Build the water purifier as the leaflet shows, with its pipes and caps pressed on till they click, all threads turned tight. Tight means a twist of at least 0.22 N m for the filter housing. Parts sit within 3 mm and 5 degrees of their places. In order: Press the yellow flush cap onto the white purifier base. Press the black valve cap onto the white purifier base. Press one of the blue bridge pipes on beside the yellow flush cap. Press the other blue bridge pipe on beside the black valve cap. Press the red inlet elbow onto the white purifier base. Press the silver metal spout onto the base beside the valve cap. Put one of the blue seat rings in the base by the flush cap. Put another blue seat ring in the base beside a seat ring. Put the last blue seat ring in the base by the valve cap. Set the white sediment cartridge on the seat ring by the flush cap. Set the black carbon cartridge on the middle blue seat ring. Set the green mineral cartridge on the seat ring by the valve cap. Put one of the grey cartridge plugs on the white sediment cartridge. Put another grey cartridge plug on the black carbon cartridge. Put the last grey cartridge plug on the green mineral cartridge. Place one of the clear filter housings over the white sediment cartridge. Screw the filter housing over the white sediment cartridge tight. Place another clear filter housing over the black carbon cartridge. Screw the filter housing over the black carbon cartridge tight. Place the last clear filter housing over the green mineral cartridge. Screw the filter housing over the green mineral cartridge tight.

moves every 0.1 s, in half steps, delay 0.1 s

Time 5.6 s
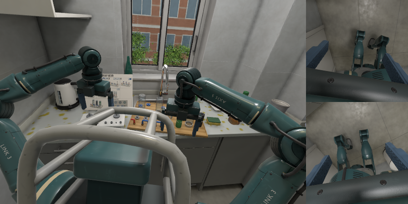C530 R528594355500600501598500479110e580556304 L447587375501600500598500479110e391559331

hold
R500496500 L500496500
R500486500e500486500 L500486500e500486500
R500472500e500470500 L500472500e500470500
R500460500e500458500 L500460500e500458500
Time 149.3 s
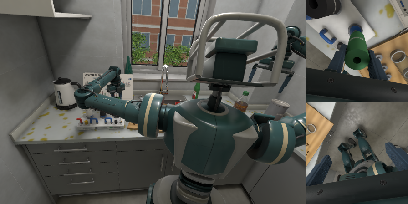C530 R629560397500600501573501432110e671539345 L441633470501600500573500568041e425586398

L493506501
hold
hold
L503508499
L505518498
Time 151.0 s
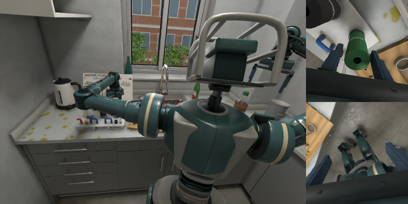C530 R629560397500600501573501432110e671539345 L441640470501600500573499568055e425587397

hold
L500476500
L502452501500500500479
L511430501500506500500
L521424500503514499500
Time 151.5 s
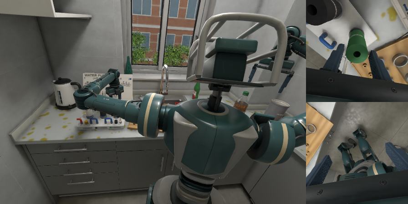C530 R629560397500600501573501432110e671539345 L441632470501600500574499567042e425586398

L537448500504524500500
L550484501506532501500
L557510505507536499500e502494505
L555522504507536499500
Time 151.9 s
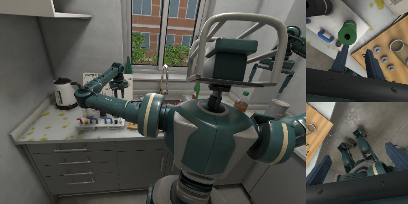C530 R629560397500600501573501432110e671539345 L451626470501600505587497549034e426585399

L556530502508536502500
L557536500508534502500
L556538502508534502500
L555542501508534502500
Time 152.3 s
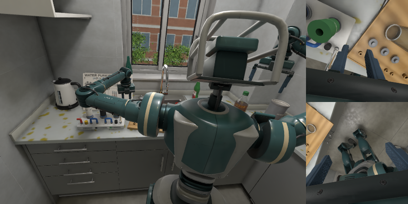C530 R629560397500600501573501432110e671539345 L464634471501599511597496523034e426585401

L556546502508536502500
L556554502508536502500
L552568502507532504500
L545580502507528504500e510508524
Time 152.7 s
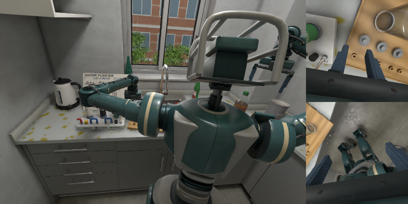C530 R629560397500600501573501432110e671539345 L476647472501599516600499498034e428587404

L530574501505518503500e507504520
L516556500503510499500
L506532501
hold
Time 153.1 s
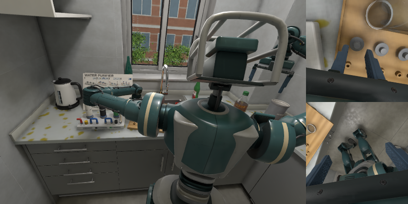C530 R629560397500600501573501432110e671539345 L479657472502598517600499491034e429588407

hold
hold
L501518503
L501536507
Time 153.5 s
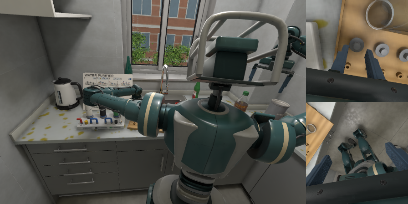C530 R629560397500600501573501432110e671539345 L479658472502598518600499491034e430589408

L501538507
L500526504
L499514502
hold
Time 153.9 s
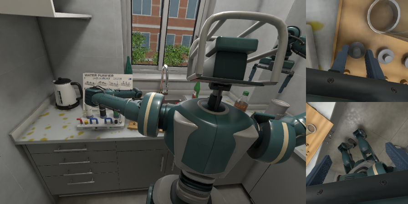C530 R629560397500600501573501432110e671539345 L479664473502598517600499491034e431590410

L500500500
L500498500500500500466
hold
hold
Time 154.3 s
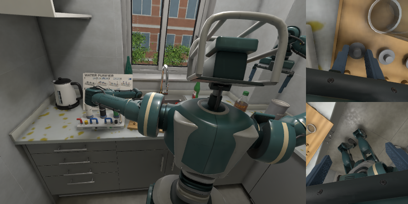C530 R629560397500600501573501432110e671539345 L479664473502598517600499491024e431590409

hold
hold
hold
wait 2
L500484500
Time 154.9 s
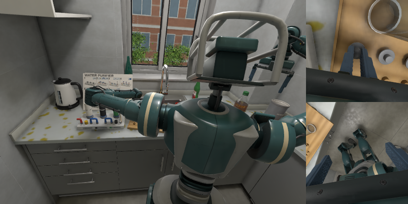C530 R629560397500600501573501432110e671539345 L479664473502598517600499491014e431590409

L499466502
L494444503
L483428506
L462418515
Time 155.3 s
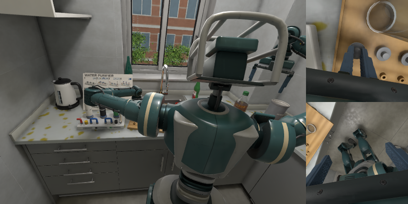C530 R629560397500600501573501432110e671539345 L477654474502598518600499491014e429588407

L443418523
L427428528
L414438527
L407448523
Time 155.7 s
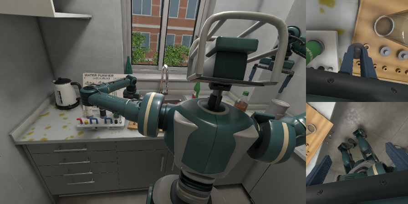C530 R629560397500600501573501432110e671539345 L465639478503598517600499491014e427586403

L401456520
L396464513
L393468506
L395470498
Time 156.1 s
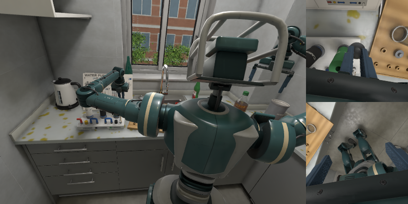C530 R629560397500600501573501432110e671539345 L443630481503598517600498491014e426585399

L395470491
L395472482
L396472473
L398476465
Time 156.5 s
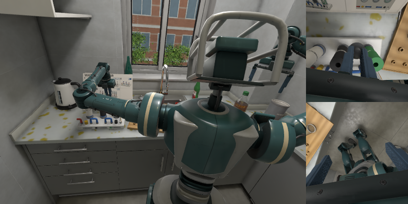C530 R629560397500600501573501432110e671539345 L421624478503598518600498491014e424585395

L401482460
L404494455
L410506451
L433522460
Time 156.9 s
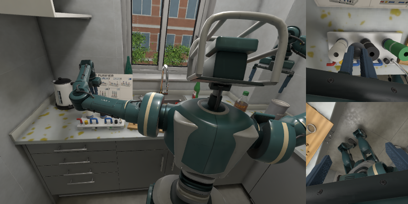C530 R629560397500600501573501432110e671539345 L398622468503598518600499491014e423584390

L461532476e495508484
L483524490
L495510497
hold
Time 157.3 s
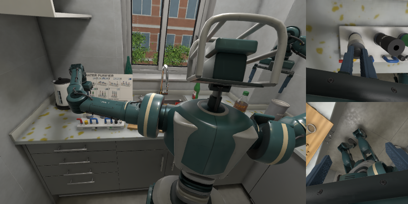C530 R629560397500600501573501432110e671539345 L393626464503598518600499491014e422586388

hold
hold
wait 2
L500502500
hold
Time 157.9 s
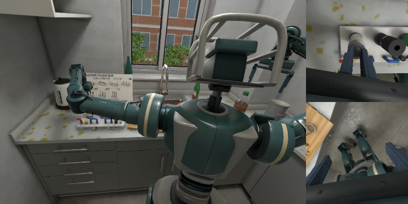C530 R629560397500600501573501432110e671539345 L393626464502598518600499491014e422586388

hold
hold
L501500498504500500500
L503502499507500499500
L501506498508500498500
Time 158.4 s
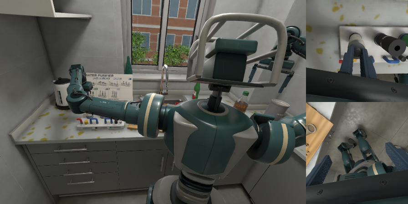C530 R629560397500600501573501432110e671539345 L393627464502598521600500491014e422586386

L503510499508500498500
L500518500
L500522500
L500516500
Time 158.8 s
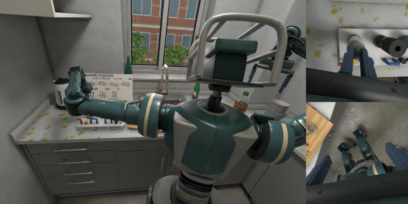C530 R629560397500600501573501432110e671539345 L393630464503597524600499491014e422586383

hold
hold
hold
L500502500500500500515
hold
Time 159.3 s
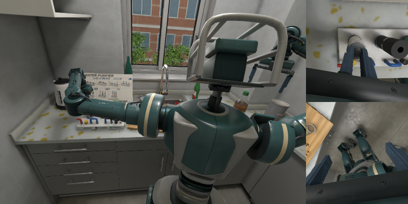C530 R629560397500600501573501432110e671539345 L393630464503597524600499491014e422586383

hold
hold
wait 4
L500498500
hold
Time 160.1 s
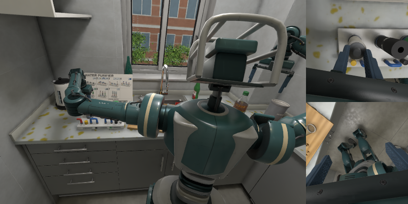C530 R629560397500600501573501432110e671539345 L393631464503597524600499491029e422586383

L499498502
hold
hold
L502476497500500500505
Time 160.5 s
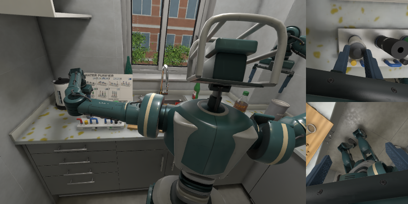C530 R629560397500600501573501432110e671539345 L393630464503597524600499491029e422586383

L510456494
L543452497497496501500
L579462503494490499500
L600480506492488498500
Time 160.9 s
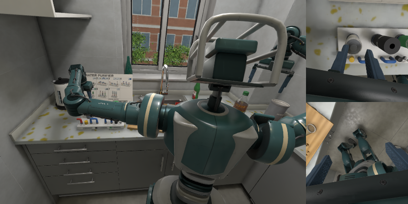C530 R629560397500600501573501432110e671539345 L399622464503597523600499493034e422585382

L609498507492488498500
L611512508492488498500
L609516507492486498500
L611520508492486498500
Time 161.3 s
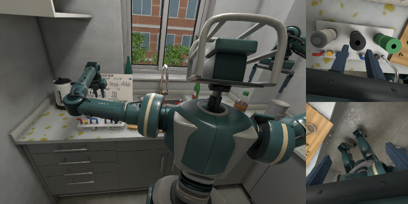C530 R629560397500600501573501432110e671539345 L425623466501599517600498504034e422585384

L611520508492488498500
L609522507492488498500
L612522506492488498500
L611520508492488498500
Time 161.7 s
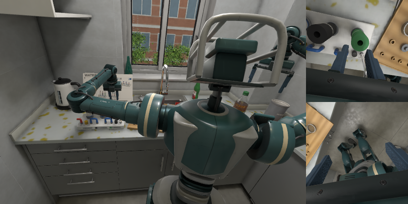C530 R629560397500600501573501432110e671539345 L448627468501599511599498513034e424585392

L609520507492488498500
L607522506494486499500
L607526506494486499500e527506566
L606532507494488499500e532506569
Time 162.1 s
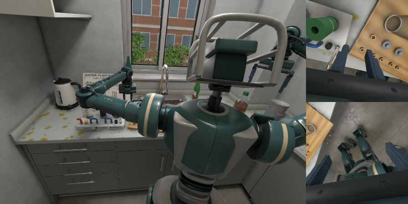C530 R629560397500600501573501432110e671539345 L468631469501600507598498522034e429587405

L603540508494488499500e540508571
L593552507493490501500
L579560506494490499500
L554560503
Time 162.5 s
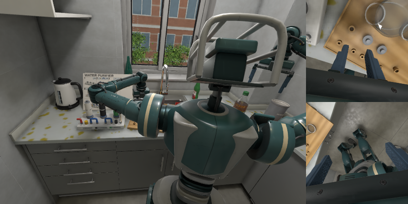C530 R629560397500600501573501432110e671539345 L491642471500600501595499531034e437590419

L530554501498496499500
L512532500
hold
L500500500
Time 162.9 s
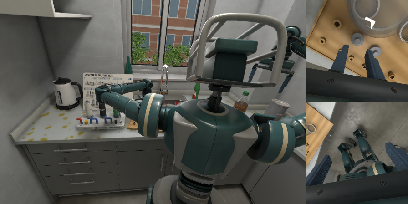C530 R629560397500600501573501432110e671539345 L495650471500600500594500533034e439593422

hold
L500504500
L499522502
L499544502
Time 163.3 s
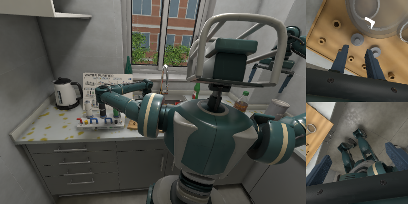C530 R629560397500600501573501432110e671539345 L495651471501600500595499533034e439593422

L500558500
L502558501
L502546501
L500530500
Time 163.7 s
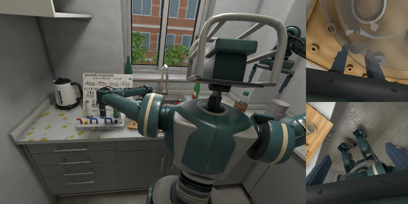C530 R629560397500600501573501432110e671539345 L495663472500600500595500533034e440597422

L500516500
hold
L500500500
L500498500500500500466
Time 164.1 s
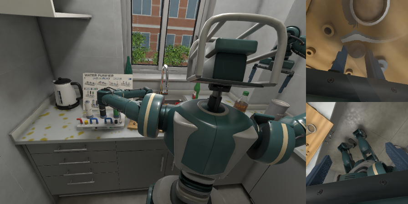C530 R629560397500600501573501432110e671539345 L495665471500600500595500533034e440597422

hold
L500500500
hold
hold
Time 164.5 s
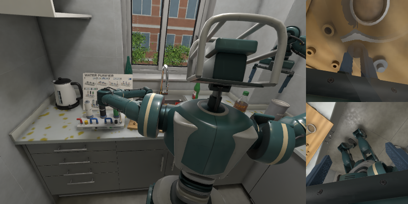C530 R629560397500600501573501432110e671539345 L495665472500600500595500533015e440597422

hold
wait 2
L498484499
L496466500
L491442500e493474496
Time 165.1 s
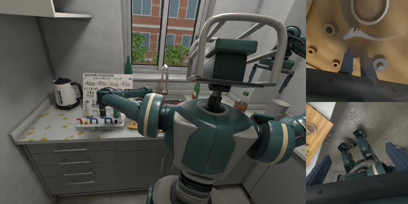C530 R629560397500600501573501432110e671539345 L495661471501600500595499533014e440596422

L484426500
L463414500
L442414497
L424424496
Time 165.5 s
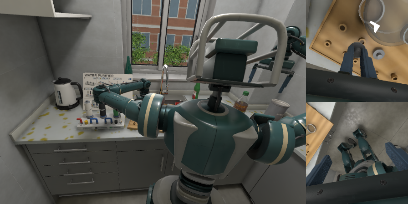C530 R629560397500600501573501432110e671540345 L487645471501600500595499533014e436590417

L412434496
L403446496
L401454497
L396460496
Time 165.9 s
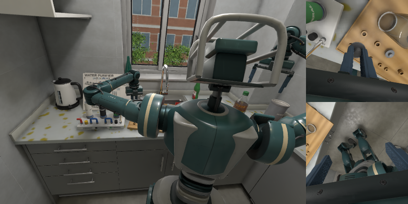C530 R629560397500600501573501432110e671540345 L465631470501600500595499532014e429587407

L395466495
L395468495
L395468495
L392472496501500503500
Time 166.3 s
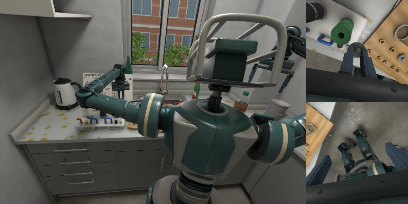C530 R629560397500600501573501432110e671540345 L445625468502600500595498532014e425586398

L392478496
L392486496
L397498495
L423518498
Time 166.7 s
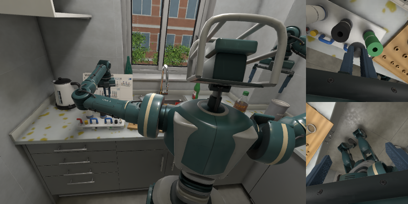C530 R629560397500600501573501432110e671540345 L423622467501600501595499532014e424585395

L454532499
L479526500
hold
hold
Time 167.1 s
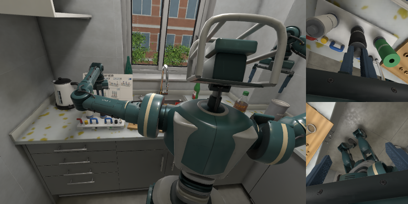C530 R629560397500600501573501432110e671540345 L416626467500600501595500532014e424586394

hold
hold
L502510501
L502520501
L502522501
